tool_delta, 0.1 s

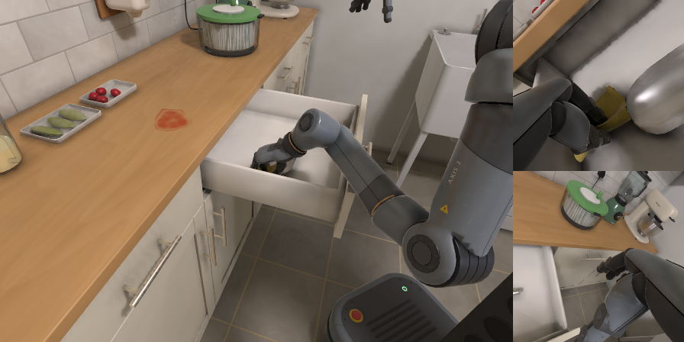R 308 177 875, 0 100 0, -44 0 90, 96, tips 17 -13 122, 29 106 124, 6 107 125, -18 107 121. L 53 546 628, 0 100 0, 95 0 -32, 11, tips 17 -33 124, 25 -59 127, 6 -62 126, -14 -62 123. Camera 570, 2 64 77, 100 -3 0

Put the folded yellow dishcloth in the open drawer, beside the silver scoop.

L500505499500500500527t500514499i501485497m500489498r499489499
